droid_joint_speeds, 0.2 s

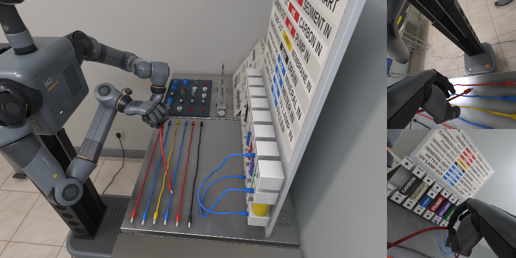R joints 19 17 -62 126 -47 -101 66, 462 -29 227, 55 -14 -82, 80 -21 57, 0, tips 17 36 108, 24 51 110, 6 45 63, -14 43 56. L joints 22 51 -31 134 76 -93 -82, 418 123 118, 41 -1 -91, 72 61 32, 29, tips 17 -24 123, 26 -70 125, 6 -70 124, -15 -70 121. Torso joints 768. Base. Camera 664 -667 791, -10 74 -67, 99 11 -3

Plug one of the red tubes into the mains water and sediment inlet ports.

[-0.13, 0.05, 0.04, 0.04, -0.05, 0.10, -0.01, 1.00, 0.000, 0.000, 0.000, 0.000, 0.000, 0.000, 0.000, 0.000, 0.000, 0.000, 0.000, 0.000, 0.03, -0.05, -0.08, -0.03, -0.07, 0.03, 0.02, 0.70, 0.000, 0.000, 0.000, 0.000, 0.000, 0.000, 0.000, 0.000, 0.000, 0.000, 0.000, 0.000, 0.002, 0.000, 0.000, 0.00]
